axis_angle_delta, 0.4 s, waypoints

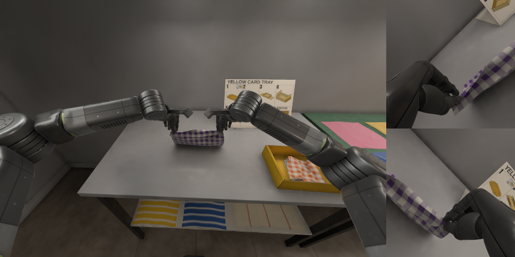R 577 -101 994, 12 0 -99, 98 19 11, 0, tips 14 42 125, 22 52 126, 2 50 125, -13 47 122, -28 49 109. L 575 104 993, 11 0 -99, -98 15 -11, 0, tips 18 -36 125, 21 -50 125, 2 -47 124, -13 -46 122, -28 -49 109. Base. Head 2 34. Camera 119 3 1358, 78 3 -62, 4 -100 0

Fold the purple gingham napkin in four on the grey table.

right position: -3.9 0.6 3.5; rotation: -0.06 1.00 0.08 1.8; thumb: 0.6 3.9 -2.1; index: -0.3 -2.3 -1.1; middle: 0.2 -1.0 -0.6; little: 0.0 0.0 0.0
left position: -3.9 0.5 3.6; rotation: 0.61 -0.56 -0.56 0.1; thumb: 0.3 -4.0 -2.1; index: -0.3 2.3 -1.1; middle: 0.2 0.7 -0.5; little: 0.0 0.0 0.0
base: -0.1 -0.1 0.0
head: -0.2 0.0
